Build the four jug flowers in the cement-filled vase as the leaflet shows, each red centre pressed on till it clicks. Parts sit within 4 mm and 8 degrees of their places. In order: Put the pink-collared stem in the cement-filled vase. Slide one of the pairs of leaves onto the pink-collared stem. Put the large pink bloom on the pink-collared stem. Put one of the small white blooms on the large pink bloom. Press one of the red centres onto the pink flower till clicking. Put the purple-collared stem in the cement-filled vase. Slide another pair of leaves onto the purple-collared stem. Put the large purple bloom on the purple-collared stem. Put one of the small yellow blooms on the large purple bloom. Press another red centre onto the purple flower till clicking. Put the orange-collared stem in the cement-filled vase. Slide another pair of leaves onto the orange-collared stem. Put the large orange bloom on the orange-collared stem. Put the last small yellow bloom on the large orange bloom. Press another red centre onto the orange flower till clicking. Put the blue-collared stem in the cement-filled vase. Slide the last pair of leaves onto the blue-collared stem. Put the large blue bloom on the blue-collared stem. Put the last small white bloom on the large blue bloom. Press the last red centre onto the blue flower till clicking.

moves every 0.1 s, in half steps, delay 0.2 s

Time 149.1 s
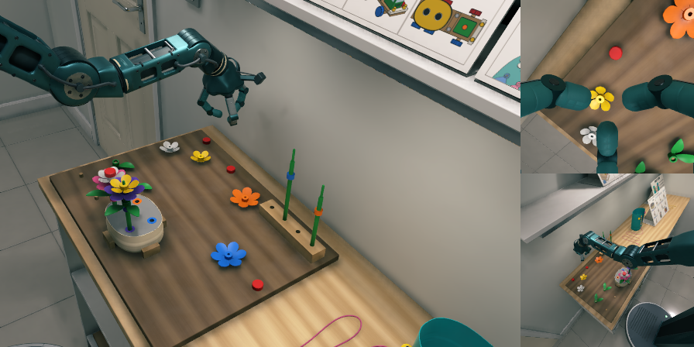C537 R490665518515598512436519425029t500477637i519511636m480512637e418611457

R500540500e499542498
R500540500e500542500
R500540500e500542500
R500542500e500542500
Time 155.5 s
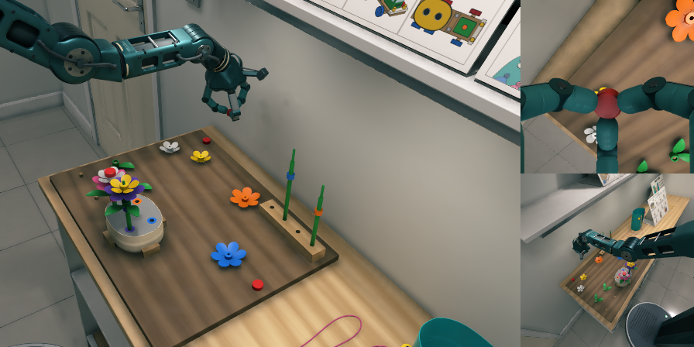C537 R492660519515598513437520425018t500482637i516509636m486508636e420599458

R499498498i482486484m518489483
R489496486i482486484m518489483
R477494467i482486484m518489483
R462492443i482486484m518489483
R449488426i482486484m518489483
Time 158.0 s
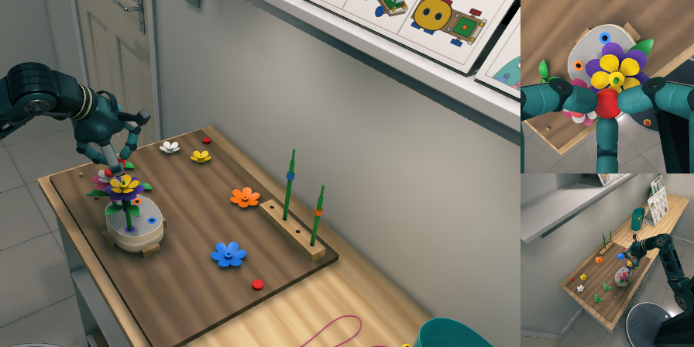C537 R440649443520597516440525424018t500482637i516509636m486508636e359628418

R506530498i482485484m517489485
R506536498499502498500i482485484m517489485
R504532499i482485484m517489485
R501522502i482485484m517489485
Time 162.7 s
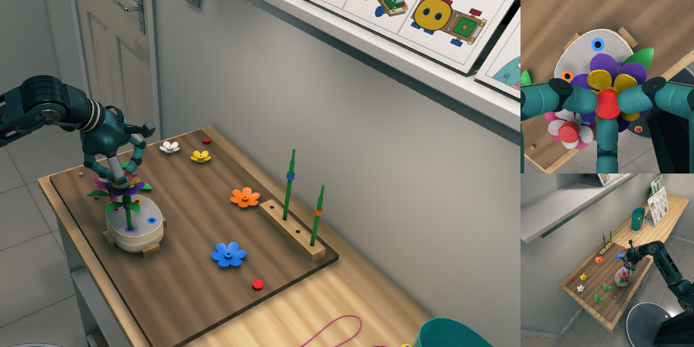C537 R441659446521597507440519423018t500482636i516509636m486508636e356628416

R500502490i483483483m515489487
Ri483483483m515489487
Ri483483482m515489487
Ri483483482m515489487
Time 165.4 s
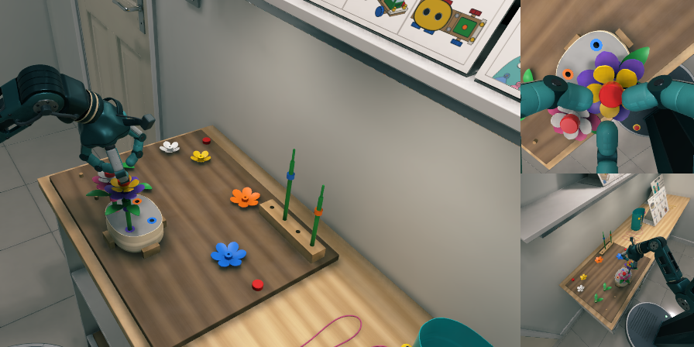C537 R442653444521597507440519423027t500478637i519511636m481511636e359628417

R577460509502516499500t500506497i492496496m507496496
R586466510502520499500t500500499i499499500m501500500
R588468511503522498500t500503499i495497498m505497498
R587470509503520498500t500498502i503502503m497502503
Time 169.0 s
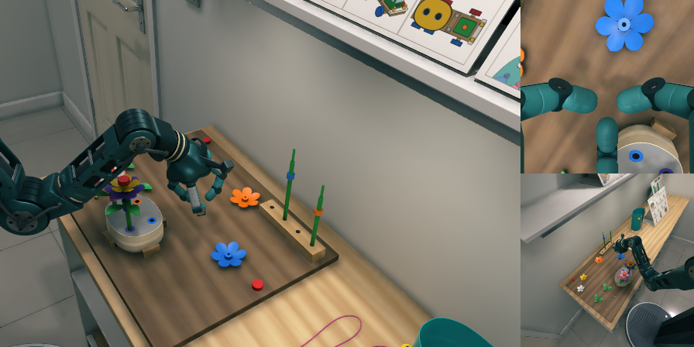C537 R481676448525597504422523442020t500482636i515509636m484509636e400662425

hold
hold
R512496486
R526488468500502500500
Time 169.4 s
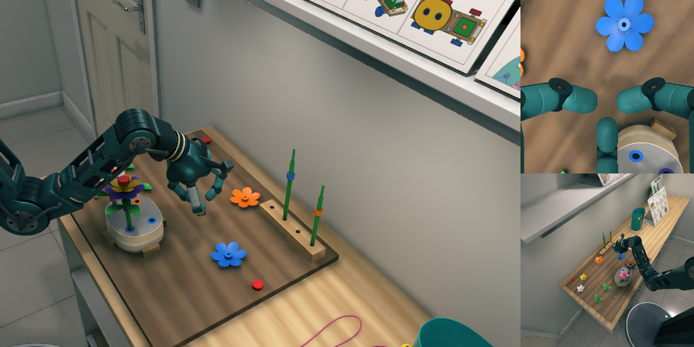C537 R480676448525597504422523442020t500482636i515509636m484509636e400662425

R543480447500504500500
R556476435502506499500
R565472426503510500500
R569470425503512500500
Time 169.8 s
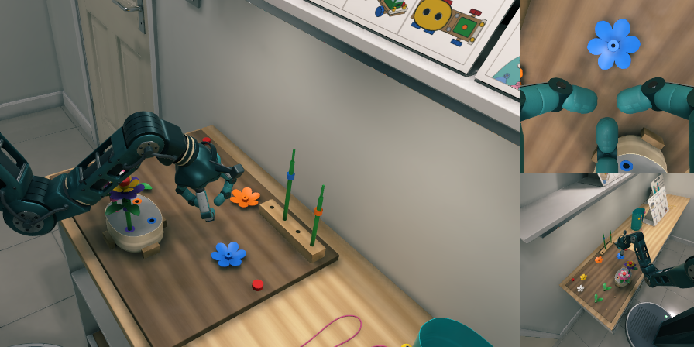C537 R487673440525597504421523443020t500482636i515509636m484509636e404661423

R576468435503512500500
R581464449503512500500
R588460471502512499500
R592460496502512499500
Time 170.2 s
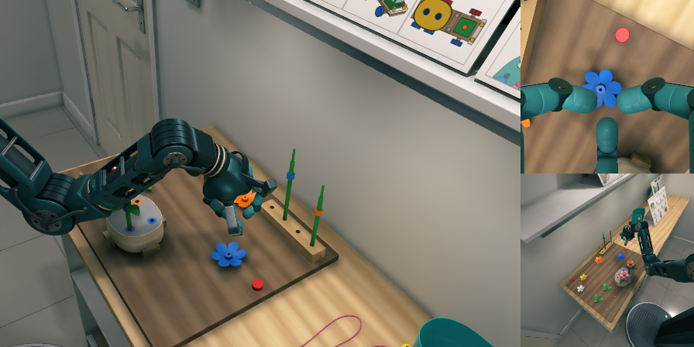C537 R503666425525597504416524451020t500482636i515509636m484509636e418653417

R590462527504514499500
R584464552504514499500
R576468568502512499500
R571470577502512499500
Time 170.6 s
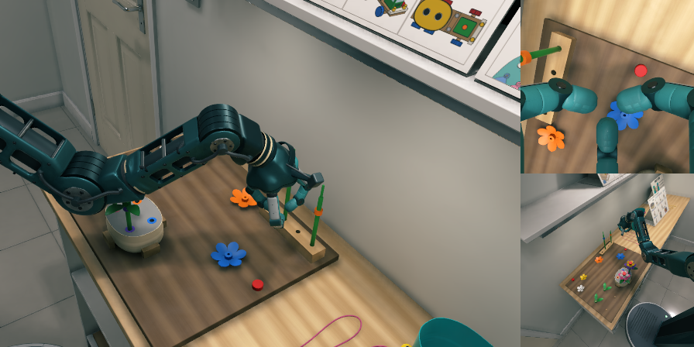C537 R522658426524597505412524460020t500482636i515509636m484509636e433639416

R566474578503508498500
R560482570502506496500
R542498549
R523512530
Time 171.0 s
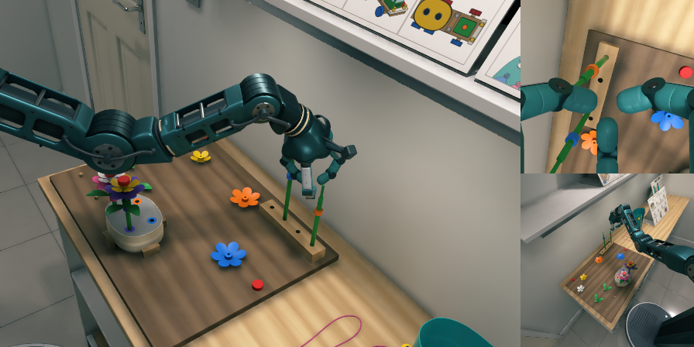C537 R538652441524597504409524467020t500482636i515509636m484509636e444623425

R508512514
R502504506
hold
hold
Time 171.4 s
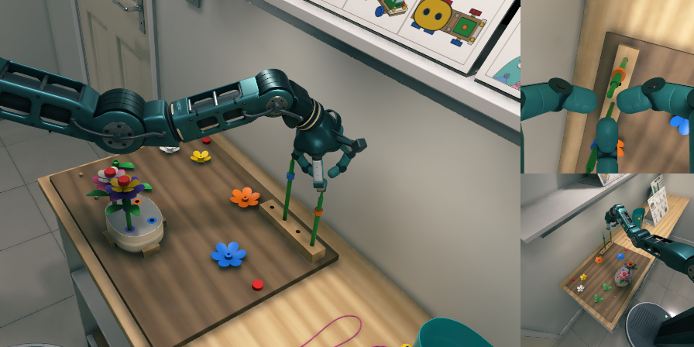C537 R542653446525597504409525468020t500482636i515509636m484509636e447615429

R501516502
R503532500
R502544499
R500552500
R500552500
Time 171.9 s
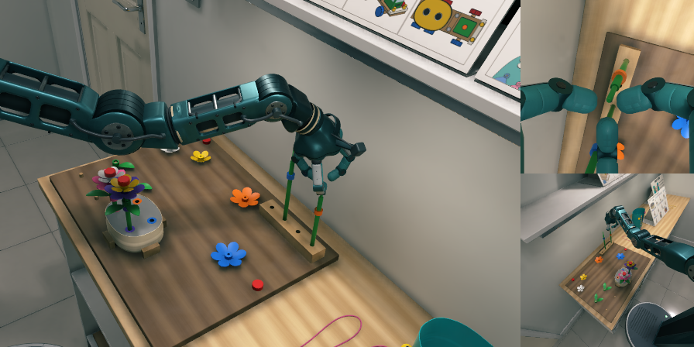C537 R542655446526597504409525468020t500482636i515509636m484509636e447616429

R500544500
R500532500500500500500
R500524500
R500510500
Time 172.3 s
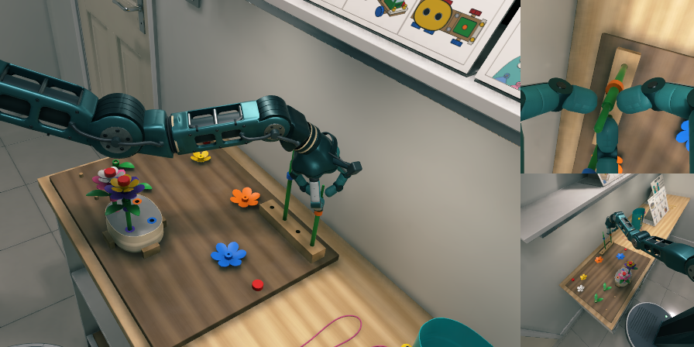C537 R543667446525597504409525468020t500482636i515509636m484509636e446617429

hold
hold
Rt500503500i498499500m502499500
Rt500505500i496498500m504498500
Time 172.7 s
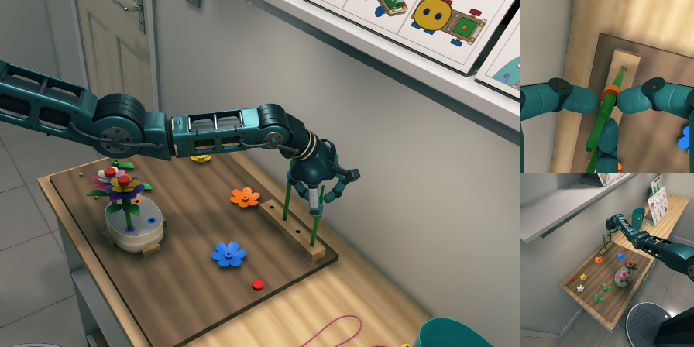C537 R542670446525597504409525468020t500482636i515509636m484509636e446617429

Rt500505500
Rt500504500i496498500m504498500
Rt500504500i496498500m504498500
Rt500504500i496498500m504498500
Rt500500499i499500499m501500499
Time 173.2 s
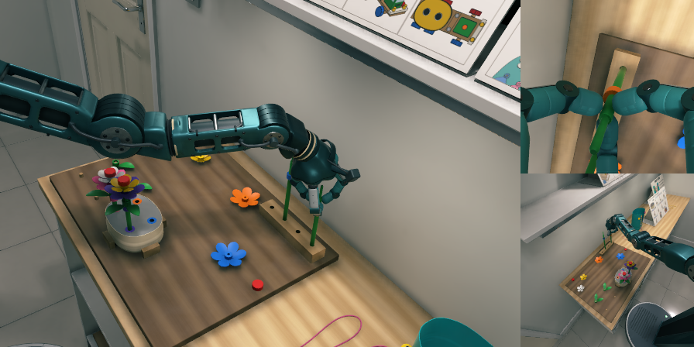C537 R542670446525597504409525468010t500487636i512507636m488507636e446617429

R500502500t500503497i495497496m505497496
Rt500506494i490494491m510494491
Rt500509494i488493490m512493490
R500496500
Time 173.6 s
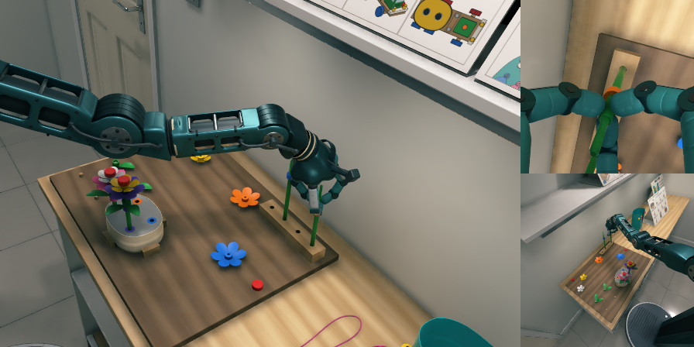C537 R542670446525597504409525468007t500489636i510506636m489506636e446617429

R500480500500500503500
R501462502499500506500
R501456502499500508500
R500460500499500508500t500507495
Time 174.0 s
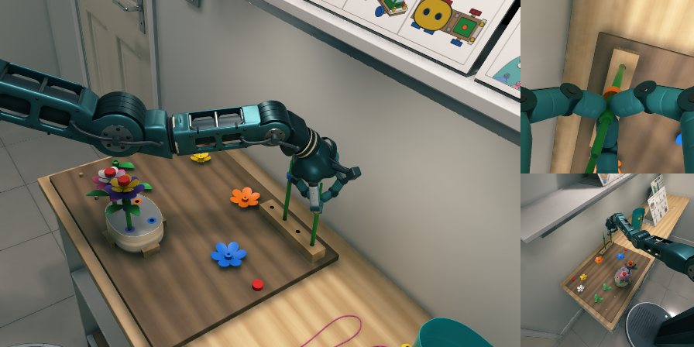C537 R542667446524597504408524468006t500490635i510506636m489506636e447617429

R500476500
hold
R500500500498500501500
hold
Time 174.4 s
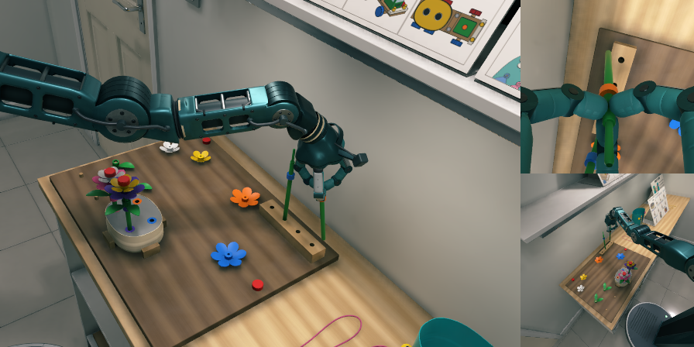C537 R542661446519598503407519467005t500491635i510506636m489506636e449609430

hold
hold
R500492500e499494498
R500476500e499480498
R500460500e500468500
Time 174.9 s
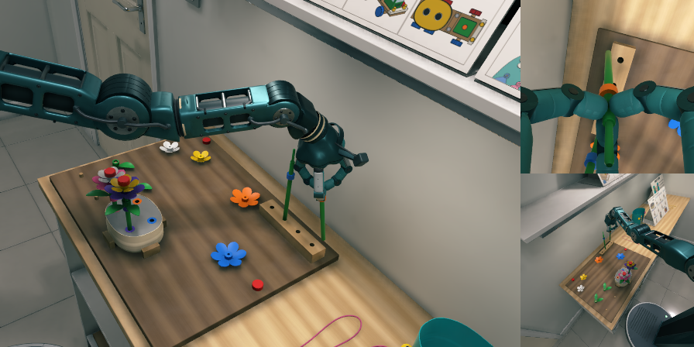C537 R542661446519598503407519467005t500491635i510506636m489506636e450608430

R499454498e500464500
R497454500t500505497i487494490m513494490e500464500
R500460500e500460500
R500466500e500462500
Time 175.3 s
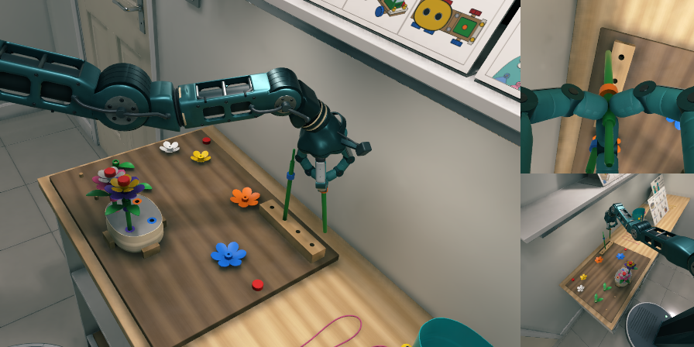C537 R542653446519598503407519467005t500491635i510506636m489506636e450602430

R500464500e500464500
R500464500e500464500
R498466501e500464500
R498468501i487494490m513494490e500462500
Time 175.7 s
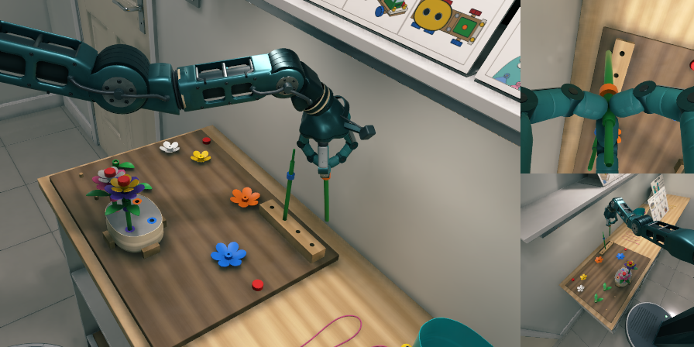C537 R542645446519598503407519467005t500491635i510506636m489506636e450594430

R500476500i487494490m513494490e500466500
Ri487494490m513494490e500482500
Ri487494490m513494490
Ri487494490m513494490
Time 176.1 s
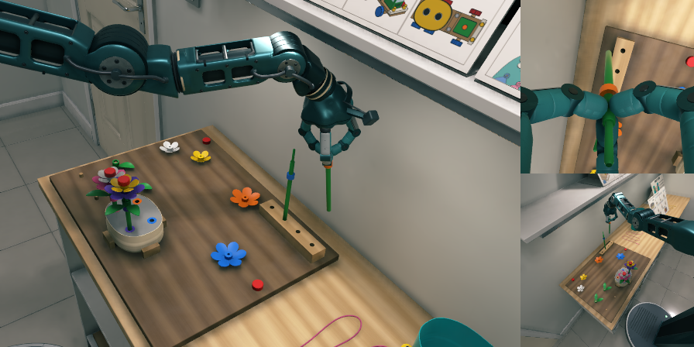C537 R542638446519598503407519467005t500491635i510506636m489506636e450586430

Ri487494490m513494490
Ri487494489m513494489
R492500503i487494489m513494489
R473502508t500504498i487494490m513494490
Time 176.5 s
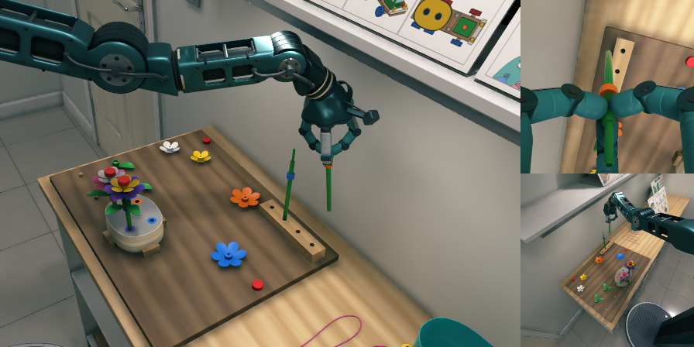C537 R542638446519598503407519467005t500491635i510506636m489506636e450586430

R448506511500498500500i487494490m513494490
R426508515498492501500i486494490m513494490
R410510518498488504500i486494489m513494489
R397512520496484505500i486494489m514494489
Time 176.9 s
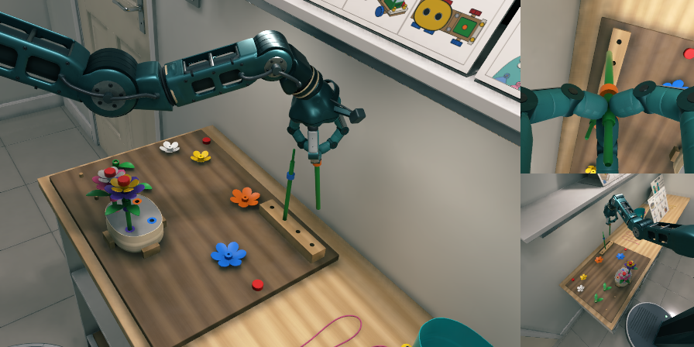C537 R535639448519598503408519466005t500491635i510506636m489506636e445597430

R393514521495478506500i486495489m514494489
R391514522494476509500i486495489m514494489
R392514524494474509500i486495489m514494489
R392514524494474509500i486495489m514494489
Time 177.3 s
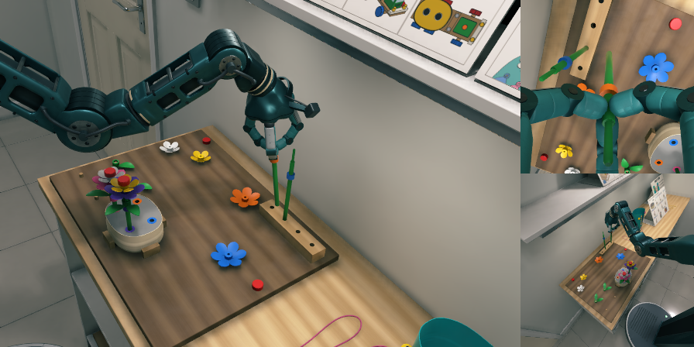C537 R513642452516599502413516454005t500491635i510506636m489506636e432616431

R392514524496474508500i486495489m514495489
R391512525497474510500i486495489m514495489
R390512523497474510500i486495489m514495489
R391514522496474508500i486495489m514495489
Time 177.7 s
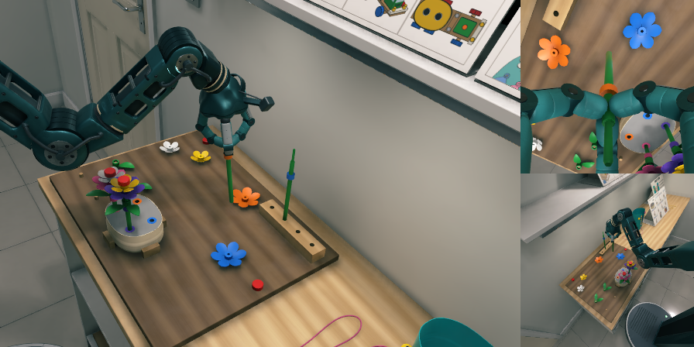C537 R493644457512599502421511440005t500491635i510506636m489506636e420628432

R392516524496474508500i486495489m514495489
R392514524497476510500i486495489m514495489
R394512522497478510500i486495489m514495489
R398512522499482508500i486495489m514495489
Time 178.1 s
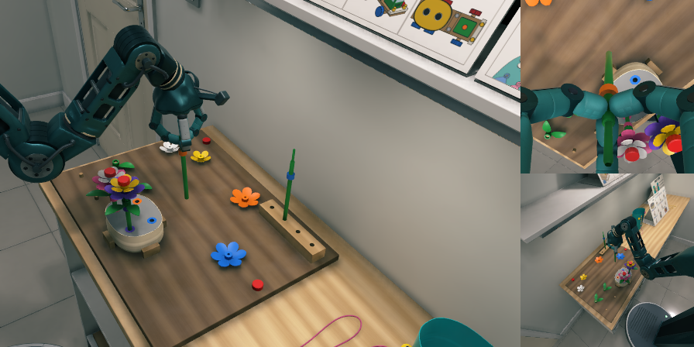C537 R466647462506600501435505424005t500491635i510506636m489506636e408636432

R406512521499486506500i486495488m514495489
R428510517i486495488m514495489
R453506511i486495489m514495489
R478502504i486495489m514495489
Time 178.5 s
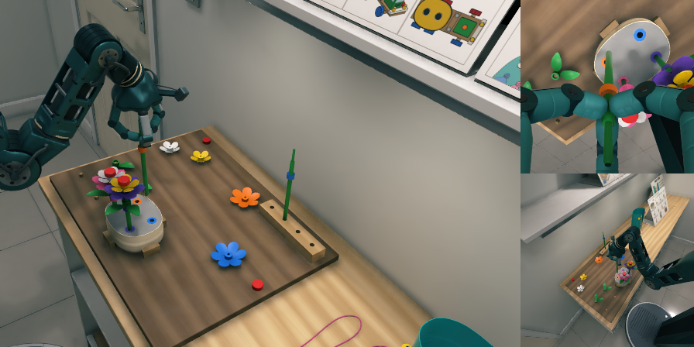C537 R445650466503600500444502417005t500491635i510506636m489506636e395641431

Rt500504499i486495489m514495489
Ri486495489m514495489
Ri486495489m514495489
R500502500t500504498i486495489m514495489
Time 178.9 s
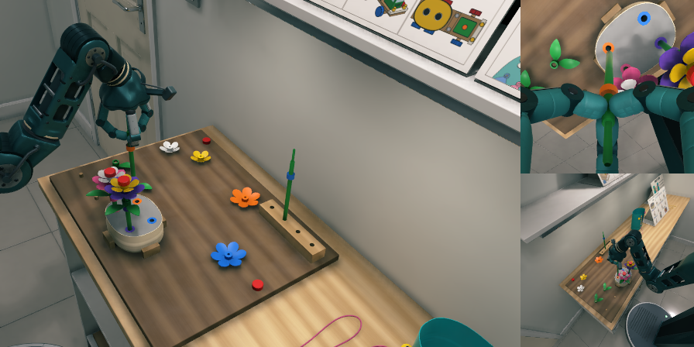C537 R440650467502600500444501417005t500491635i510506636m489506636e391642431

R500512500i486495489m514495489
R500520500503498500500i486495489m514495489
R500522500i486495489m514495489
R499520498502500499500i486495489m514495489
